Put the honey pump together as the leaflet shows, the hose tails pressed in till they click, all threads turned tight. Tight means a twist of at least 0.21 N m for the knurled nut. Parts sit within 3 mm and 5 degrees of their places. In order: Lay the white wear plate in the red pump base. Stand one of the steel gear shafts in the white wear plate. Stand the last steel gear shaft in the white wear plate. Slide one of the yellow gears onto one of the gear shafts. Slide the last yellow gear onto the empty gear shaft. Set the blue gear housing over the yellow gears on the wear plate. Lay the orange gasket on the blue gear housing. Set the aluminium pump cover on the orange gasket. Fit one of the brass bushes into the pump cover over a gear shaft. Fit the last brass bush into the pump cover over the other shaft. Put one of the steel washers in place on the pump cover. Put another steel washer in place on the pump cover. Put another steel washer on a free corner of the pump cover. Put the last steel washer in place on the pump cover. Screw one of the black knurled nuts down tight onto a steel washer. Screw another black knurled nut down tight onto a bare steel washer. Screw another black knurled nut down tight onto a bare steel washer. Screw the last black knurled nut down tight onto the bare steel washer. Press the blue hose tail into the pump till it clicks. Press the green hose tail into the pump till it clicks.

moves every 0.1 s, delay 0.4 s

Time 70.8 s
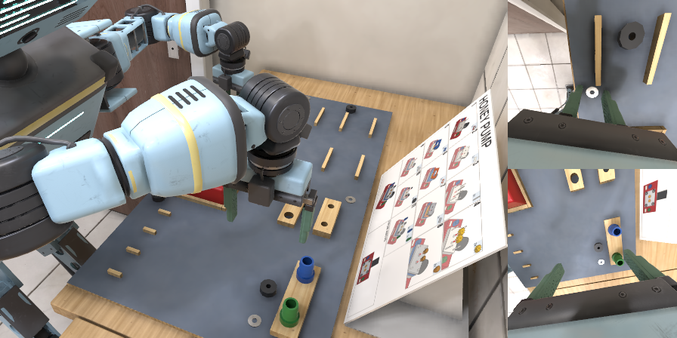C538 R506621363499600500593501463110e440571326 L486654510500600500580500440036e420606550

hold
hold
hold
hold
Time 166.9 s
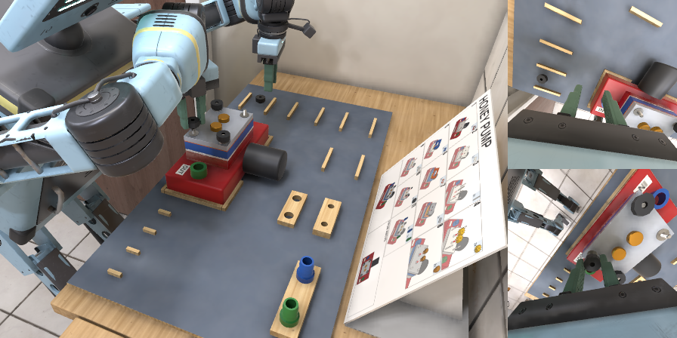C538 R468621438499600500585500552028e456574363 L510621485499600500477500403039e486592554

R500501500
hold
hold
R500501500500508500500e498494500
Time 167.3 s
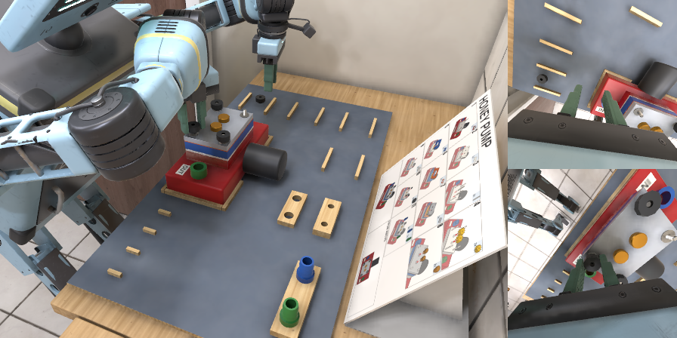C538 R468623438499600500585501552028e456575362 L510621485499600500477500403039e486592554

R500501500500519500500
R500501500500535500500
R500501500500549500500
R500501500499556500500
R500501500500556500500
R500501500500556500500e493482502
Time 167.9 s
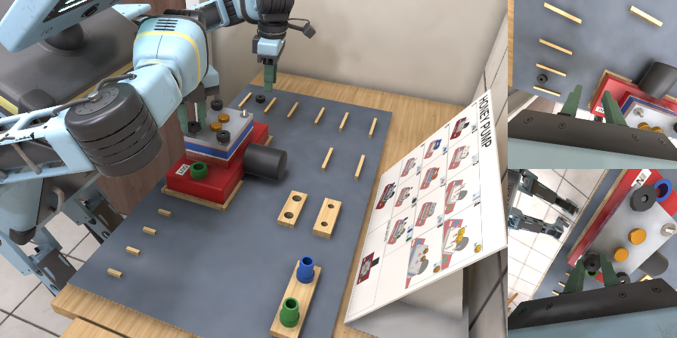C538 R468623438499600500592501540028e455574362 L510621485499600500477500403039e486592553

R500501500500556500500
R500501500500557501500
R500501500500557501500
R500501500500557501500
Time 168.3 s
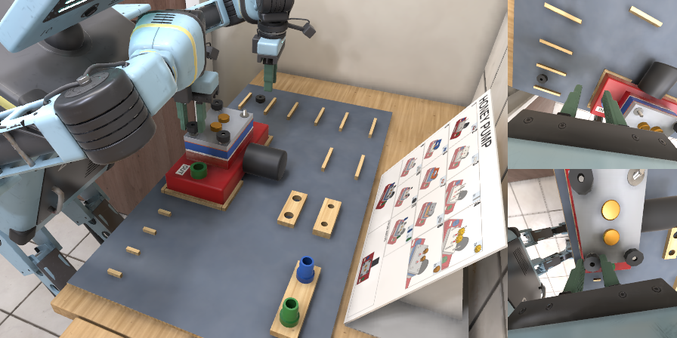C538 R468623438500600501593501463028e453568362 L510621485499600500477500403039e486592553

R500501500500556501500e490480507
R500501500500556500500
R500501500500556500500
R500501500500557501500
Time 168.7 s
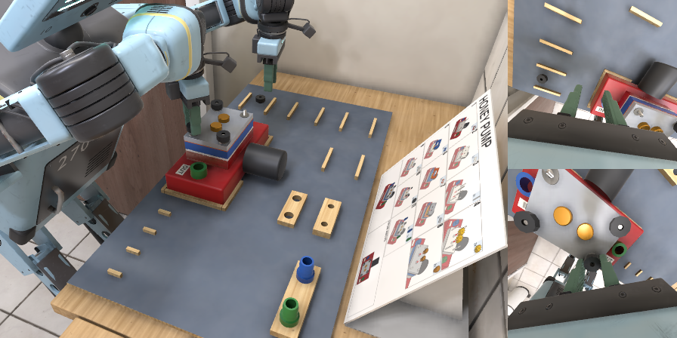C538 R468623438500600500533501406028e450560364 L510621485499600500477500403039e486592554

R500501500500556500500
R500501500500553500500e490486508
R500500500500550500500e496494504
R500500500500534500500
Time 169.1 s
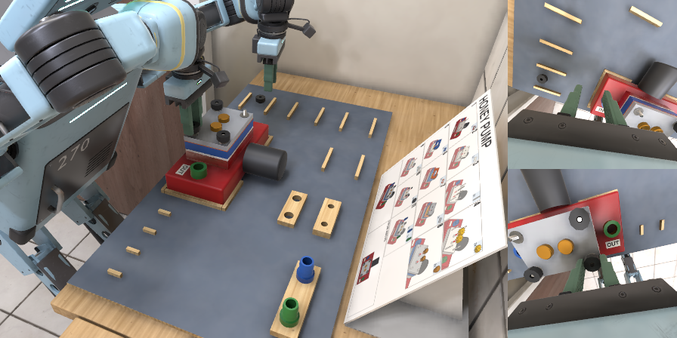C538 R468623438500600500451500413028e445552366 L510621485499600500477500403039e486592554

R500500500500514500500e501501500
hold
hold
R500500500500492500510
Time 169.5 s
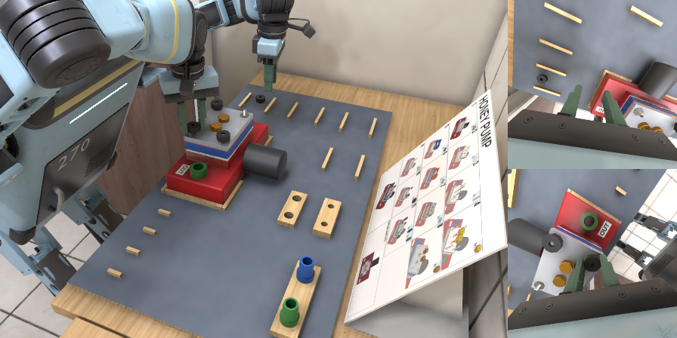C538 R468623438500600500403500475028e441546369 L510621485499600500477500403039e486592554

R500500500500481500507
R500500499500465500500
R500500500500451500500
R500500500500444500500
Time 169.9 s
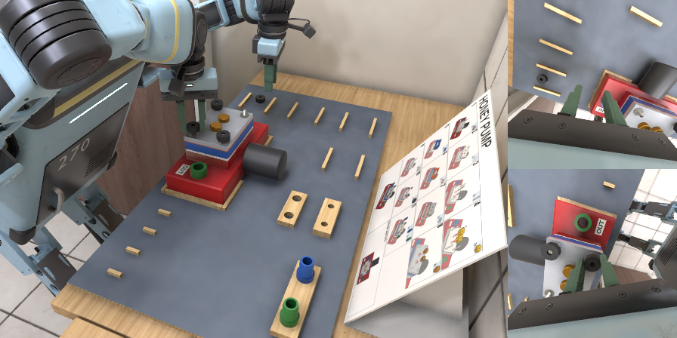C538 R468623438500600500401500488028e442546369 L510621485499600500477500403039e486592554

R500500500500443500500
R500501500500443500500
R500501500500443500500
R500500500500444500500
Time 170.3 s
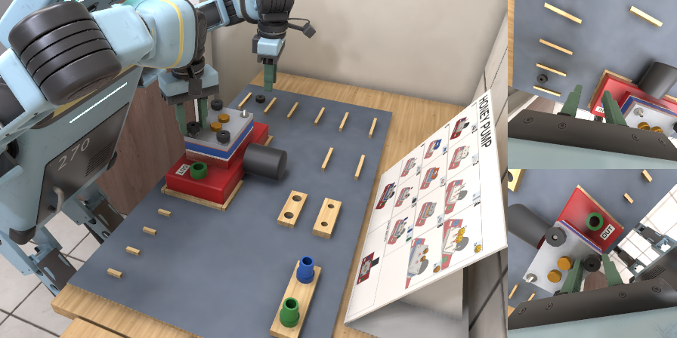C538 R468624438500600500419500442035e445552366 L510621485499600500477500403039e486592554

R500500500500444500500e507516497
R500500500500443500500
R500500500500443500500
R500500500500443500500
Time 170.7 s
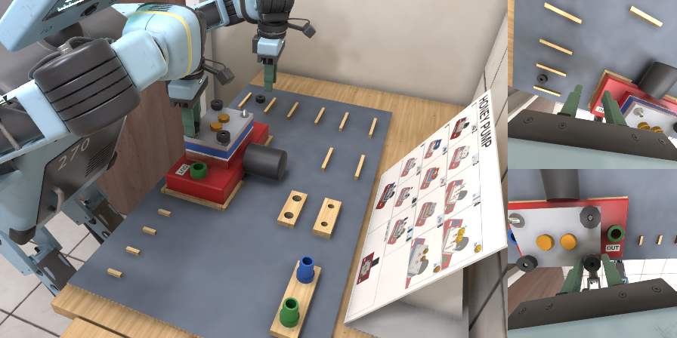C538 R468624438499600500492500400035e450561364 L510621485499600500477500403039e486592554

R500500500500443500500
R500500500500443500500e504511500
R500500500500444500500
R500500500500443500500
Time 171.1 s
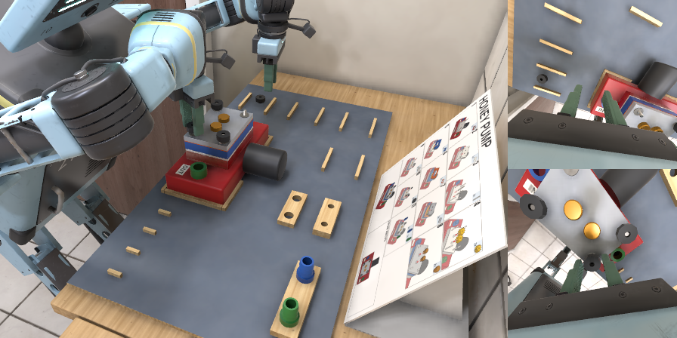C538 R468624438499600500570501428035e454568363 L510621485499600500477500403039e486592553

R500501500500443500500
R500501500501444500500
R500500500500443500500
R500500500500443500500
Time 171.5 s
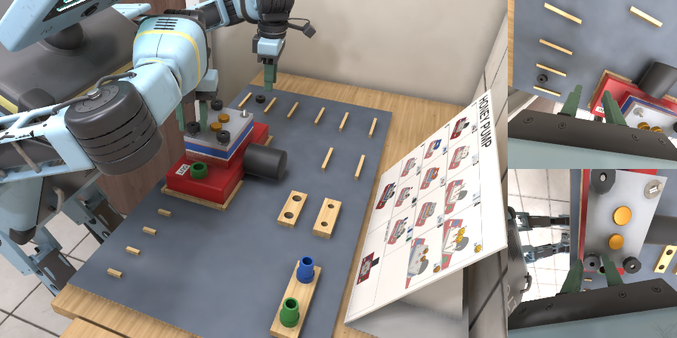C538 R468624438499600500600501506035e456574363 L510621485499600500477500403039e486592553

R500500500500443500500
R500500500500443500500
R500500500500443500500e502507503
R500500500500443500500
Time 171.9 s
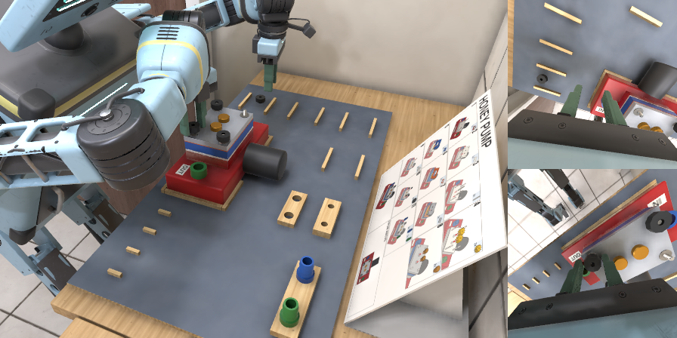C538 R468624438500600500560500580035e458581363 L510621485499600500477500403039e486592554

R500500500500444500500
R500500500500443500500
R500500500500447500500
R500500500500467500500
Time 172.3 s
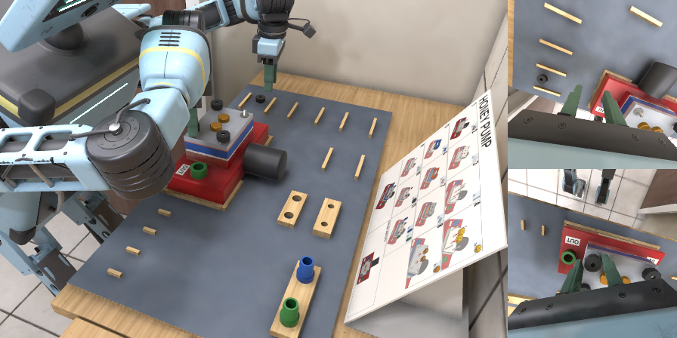C538 R468624438499600500479500598035e459585364 L510621485499600500477500403039e486593553

hold
hold
hold
R500500500500508500486e498489498
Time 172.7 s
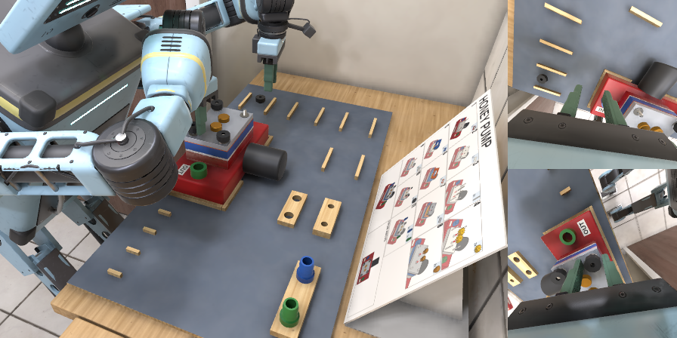C538 R468624438499600500413499550035e459589365 L510621485499600500477500403039e486593553

R500500500500519500500
R500500500500536500500
R500500500500550500500
R500500500500556500500
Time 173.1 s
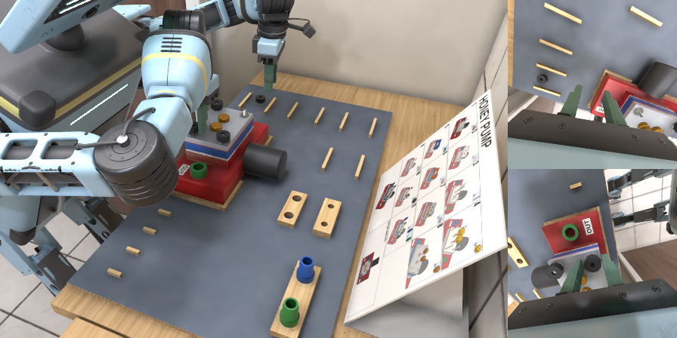C538 R468624438499600500409499541035e460590365 L510621485499600500477500403039e486593553

R500500500500557500492e498488497
R501500500500558500500
R501500500500558500500
R501500500500558500500
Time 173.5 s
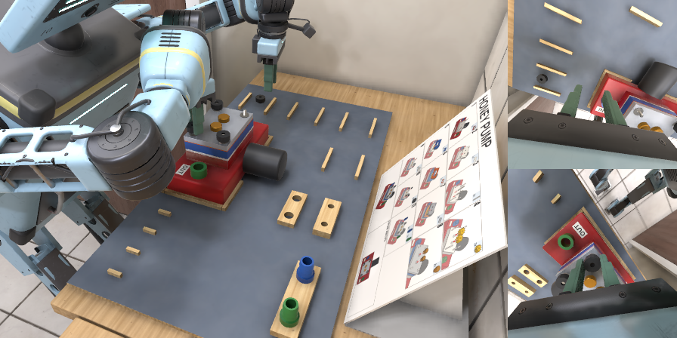C538 R468624438499600500440499580029e459585364 L510621485499600500477500403039e486593553

R501500499500557500500e496486499
R500500499500557500500
R500500499500558500500
R500500499500558500500
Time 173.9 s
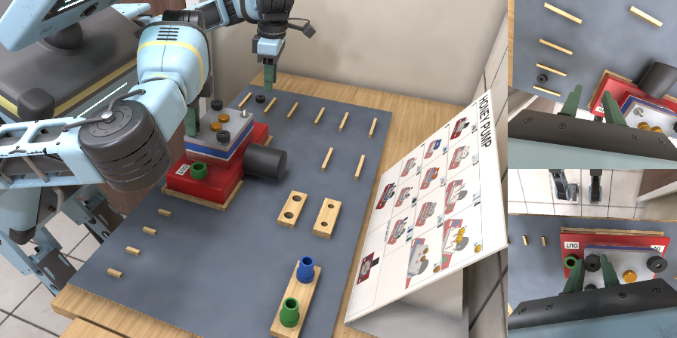C538 R468624439499600500522500598029e458580363 L510621485499600500477500403039e486592554

R500500499500558501500e494483499 L500500500
R500500499500558501500
R500500499500557500500
R500500499500557501500
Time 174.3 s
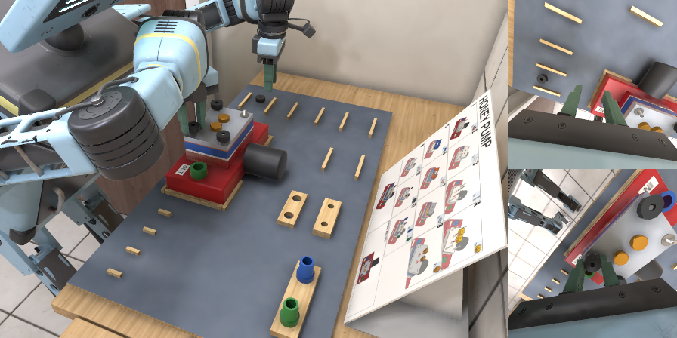C538 R468624439500600500589500546029e456575362 L510621485499600500477500403039e486593553

R500500499500558501500
R500500499500558501500e492482503
R500500500500557501500
R500500500500557501500
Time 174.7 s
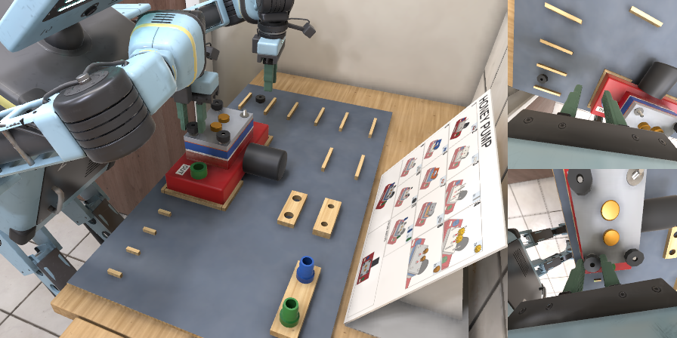C538 R468624439500600500593500462029e453568363 L510621486499600500477500403039e486592554

R500500500500557501500
R500500500500558500500e488479506
R500500500500558500500
R500500500500558500500
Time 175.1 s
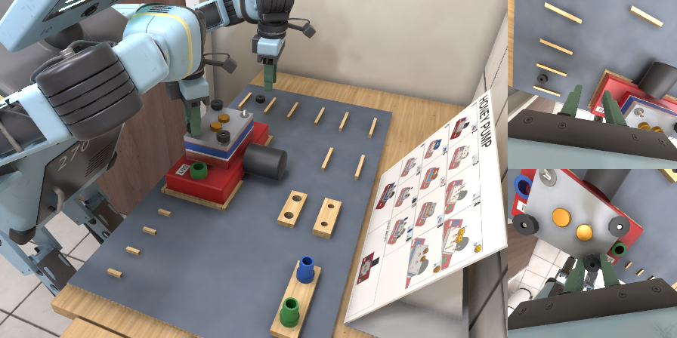C538 R468624438500600500531500405029e450560364 L510621485499600500477500403039e486592554

R500500500500557500500
R500500500500554500500e491487507
R500500500500550500500e497495502
R500500500500535500500
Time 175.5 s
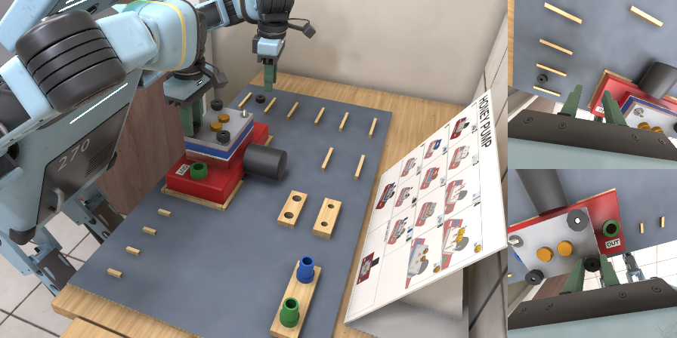C538 R468624438499600500447500415029e445552367 L510621485499600500477500403039e486592554

R500500500500515500500
hold
hold
R500500500500491500510
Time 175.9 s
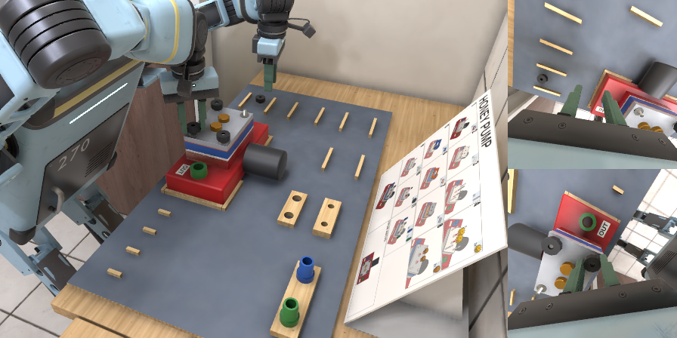C538 R468624438500600500402500481029e442546369 L510621485499600500477500403039e486592554

R500500500500481500506
R500500500500465500500
R500500500500450500500
R500500500500444500500
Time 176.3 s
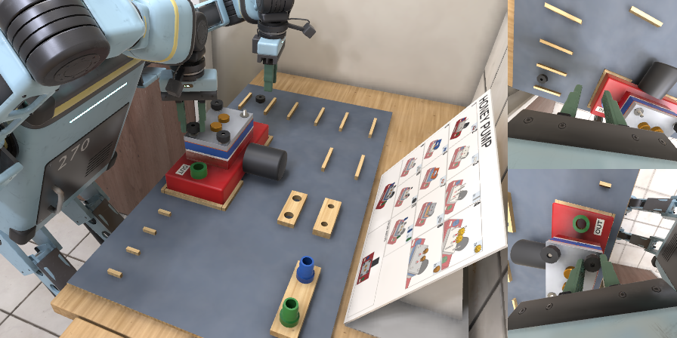C538 R468624438500600500400500494029e441545370 L510621485499600500477500403039e486592554

R500500500500442500500
R500500500500442500500
R500500500500443500500
R500500500500443500500
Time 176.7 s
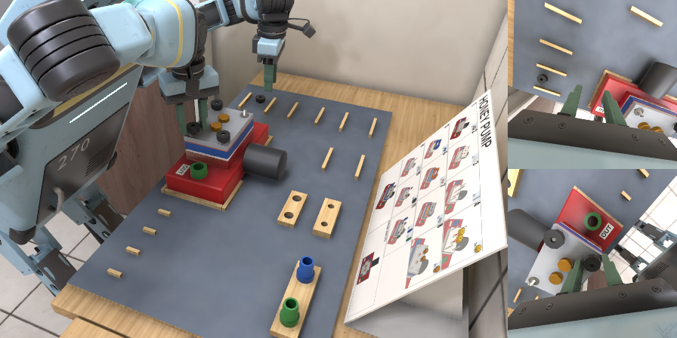C538 R468624438499600500416500447035e445551367 L510621485499600500477500403039e486592554

R500500500500443500500
R500500500500443500500
R500501500500442500500
R500501500500442500500e505514497
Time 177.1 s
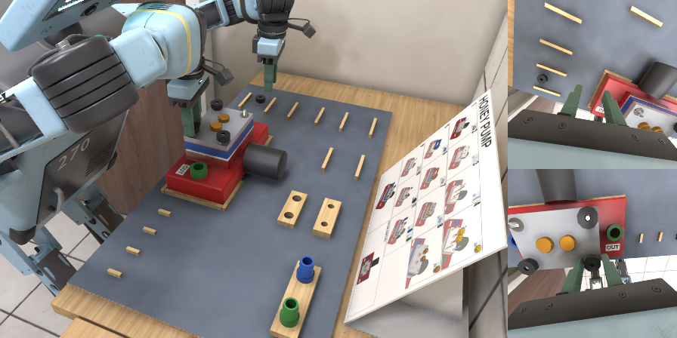C538 R468624438499600500487500401035e450560364 L510621485499600500477500403039e486592554

R500500500500443500500
R500500500500443500500
R500500500500442500500
R500500500500442500500
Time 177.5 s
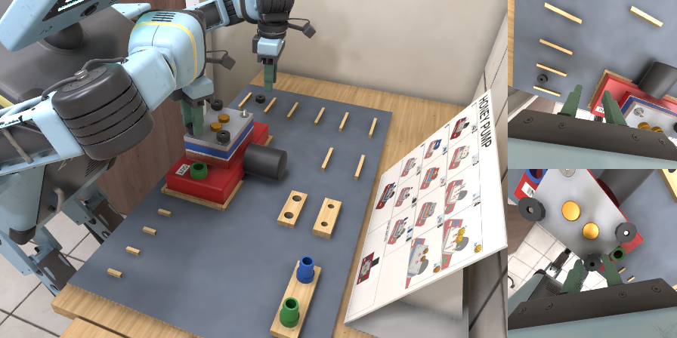C538 R468624438499600500567500426035e454568363 L510621485499600500477500403039e486592554

R500500500500443500500
R500500500500443500500
R500500500500443500500e503511501
R500500500500443500500
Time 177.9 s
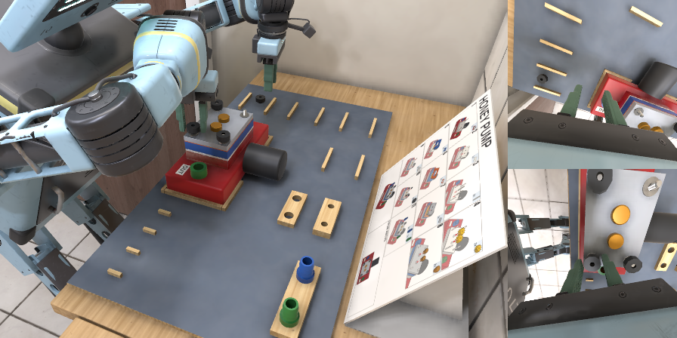C538 R468624438499600500600501503035e456575363 L510621485499600500477500403039e486592554

R500500500500442500500
R500500500500442500500
R500500500500442500500
R500500500500443500500e501506501
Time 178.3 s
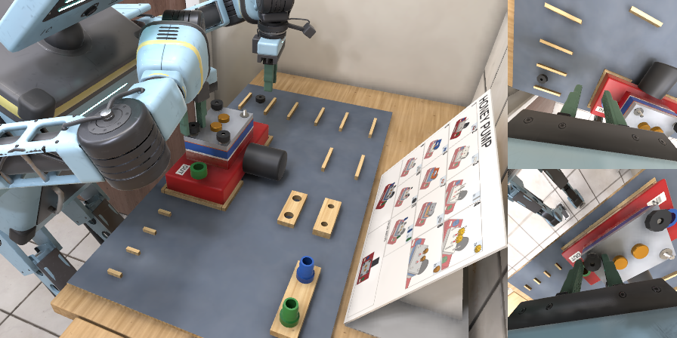C538 R468624438500600500562500578035e458581363 L510621485499600500477500403039e486592554

R500500500500443500500
R500501500500442500500
R500502500500446500500
R500500500500467500500
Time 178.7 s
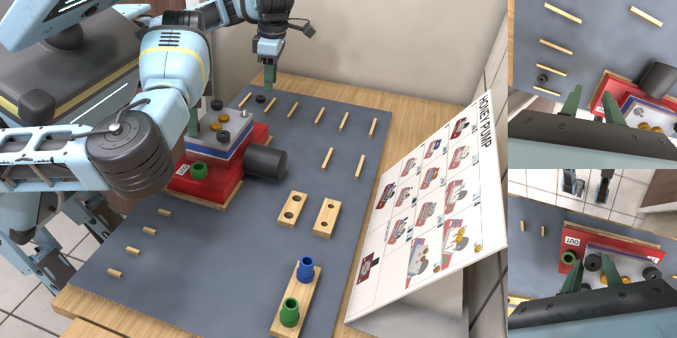C538 R468624438499600500480500598035e459586364 L510621485499600500477500403039e486592554

R500499500500488500500
hold
R500500500
R500500500500502500487
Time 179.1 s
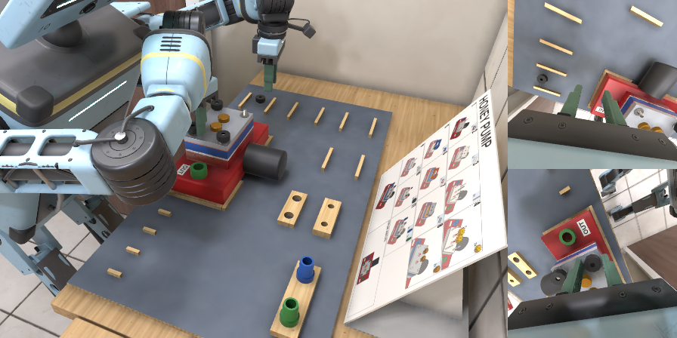C538 R468624438499600500413499550035e459589364 L510621485499600500477500403039e486592554

R500500500500509500500e499492498
R500500500500519500500
R500500500499535500500
R500500500500550500500
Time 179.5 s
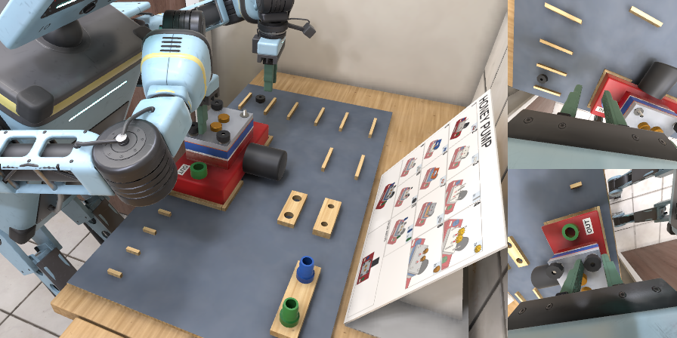C538 R468624438499600500408499540035e459589365 L510621485499600500477500403039e486592554

R500500500500556500492
R500500500499557500500e498487498
R500500500500557500500
R500500500500558500500
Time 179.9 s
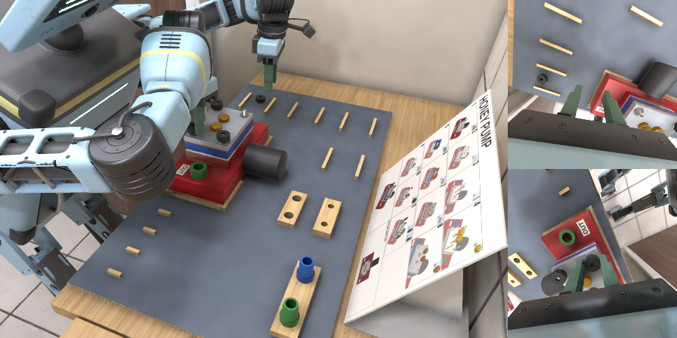C538 R468624438499600500425499566028e459586364 L510621485499600500477500403039e486592554

R500500499500558500500
R500500499500558500500e496485500
R500500499500557500500
R500500499500557500500
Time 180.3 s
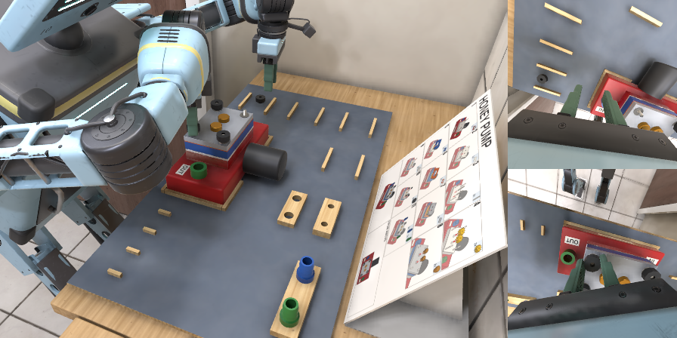C538 R468624438499600500500500600028e458582363 L510621485499600500477500403039e486592554

R500500499500558501500
R500500499500558501500
R500500499500557501500e494483501
R500500499500557501500
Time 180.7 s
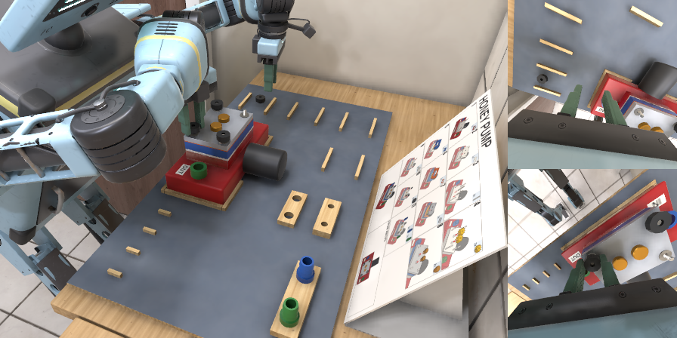C538 R468624439500600501576500564028e456576362 L510621486499600500477500403039e486592554

R500500499500558501500
R500500499500558501500
R500500499500557501500
R500500500500558501500e491480504
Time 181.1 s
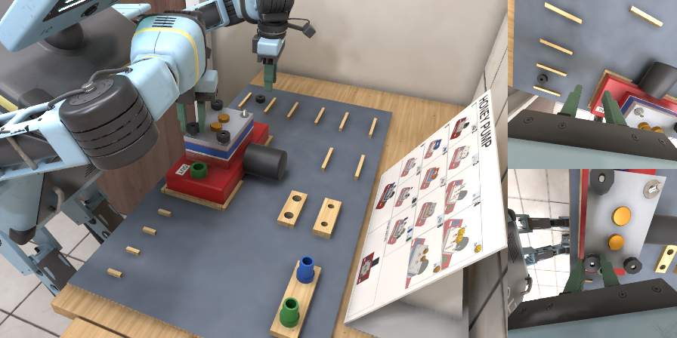C538 R468624439500600501599500483028e454570362 L510621486499600500477500403039e486592554

R500500500500558501500
R500500500500558501500
R500500500500557500500
R500500500500557500500
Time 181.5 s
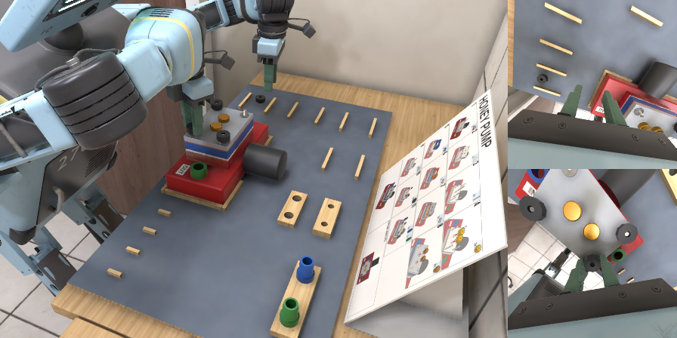C538 R468624438500600500551500414028e451563363 L510621486499600500477500403039e486592554

R500500500500557500500e486478510
R500500500500557500500
R500500500500554500500e489484509
R500500500500551500500e497496503
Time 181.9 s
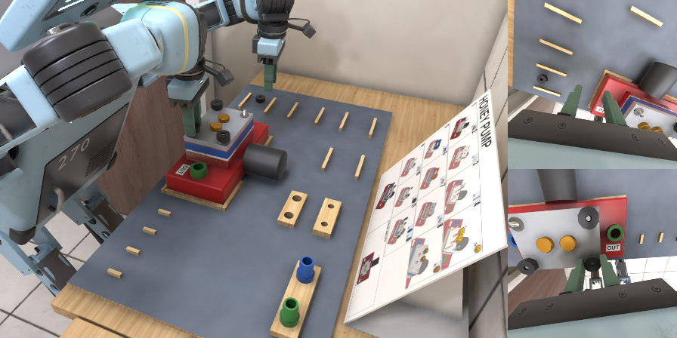C538 R468624438499600500467500406028e447554365 L510621485499600500477500403039e486592554

R500500500500535500500
R500500500500514501500
R500500500500503501500
hold
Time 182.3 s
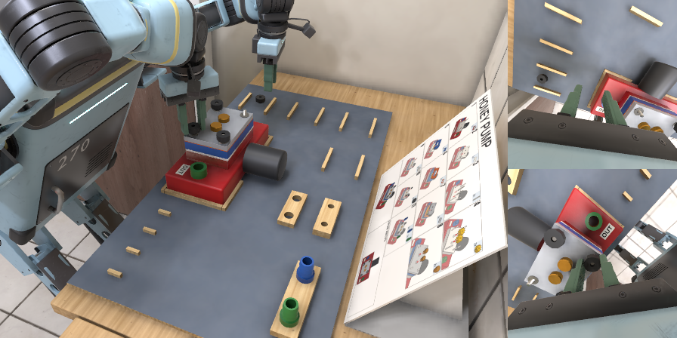C538 R468624438500600501407500462028e441546369 L510621485499600500477500403039e486592554

R500500500500500500510
R500500500500494500507
R500500500500485501500
R500500500500470501500
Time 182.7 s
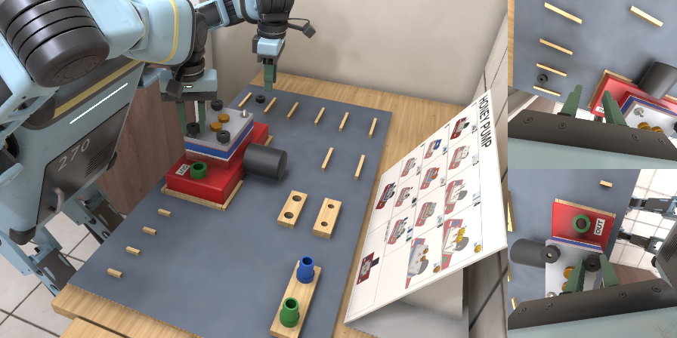C538 R468624438500600501400500493028e441546370 L510621485499600500477500403039e486592554

R500500500500454500500
R500500500500445500500
R500501500500443500500
R500501500500443500500
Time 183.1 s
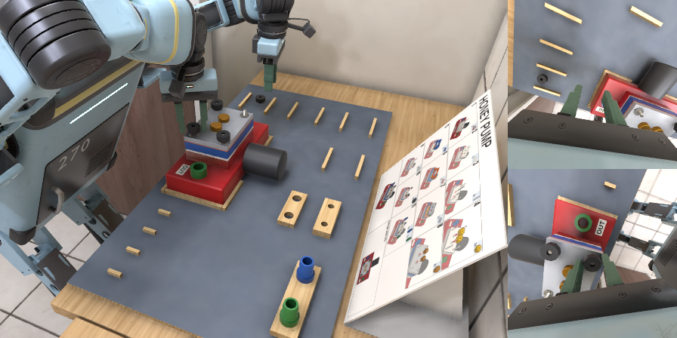C538 R468624438500600501401500483035e442547369 L510621485499600500477500403039e486592554

R500500500500443499500
R500500500500443499500
R500500500500443500500
R500500500500442500500
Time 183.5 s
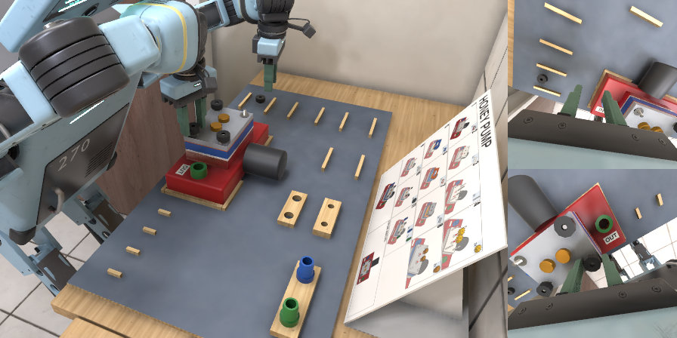C538 R468624438499600500441500419035e447555365 L510621485499600500477500403039e486592554

R500500500500443500500
R500500500500443500500
R500500500500442500500e505512501
R500501500500442500500
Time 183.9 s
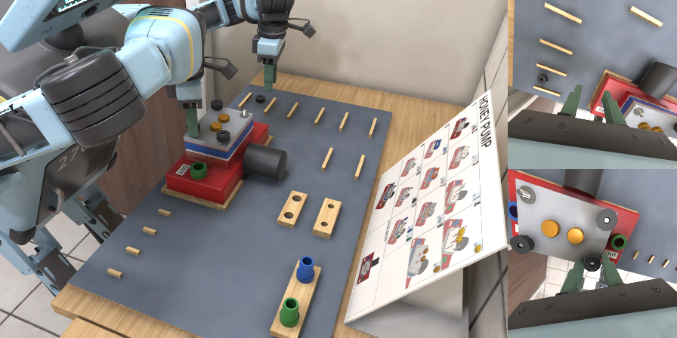C538 R468624438499600500524500403035e452564363 L510621485499600500477500403039e486592554

R500500500500443500500
R500500500500443500500
R500500500500443500500
R500501500500443500500
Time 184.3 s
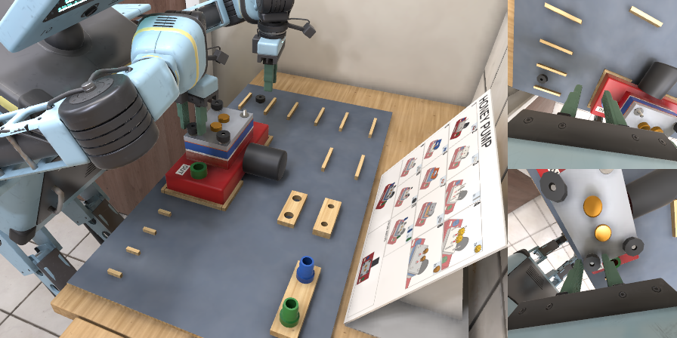C538 R468624438499600500590501456035e455571362 L510621485499600500477500403039e486592554

R500500500500443500500
R500500500500442500500
R500500500500442500500e502509501
R500500500500442500500
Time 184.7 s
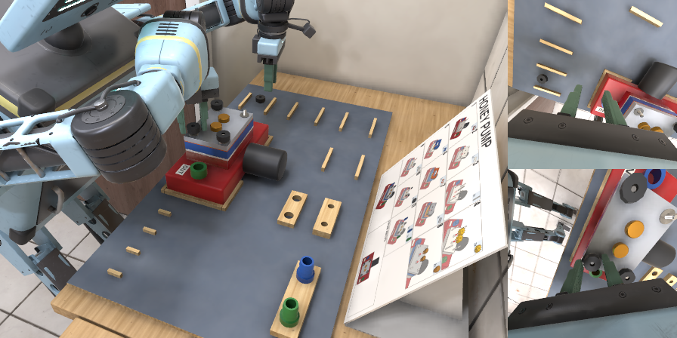C538 R468624438499600500592501539035e457578363 L510621485499600500477500403039e486592554

R500500500500443500500
R500500500500443500500
R500500500500443500500
R500500500500442500500
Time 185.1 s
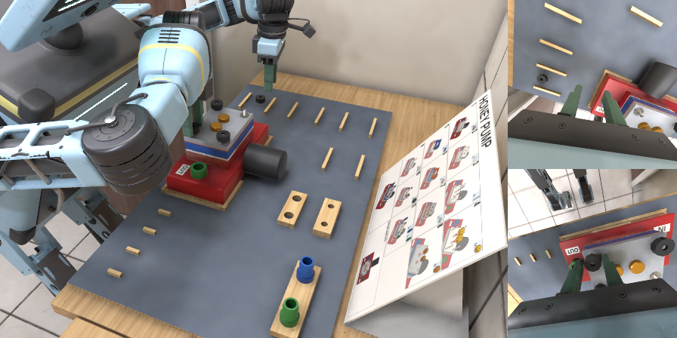C538 R468624438499600500529500596035e458583363 L510621485499600500477500403039e486592554

R500501500500443500500
R500500500500460500500
R500500500500483500500
R500500500
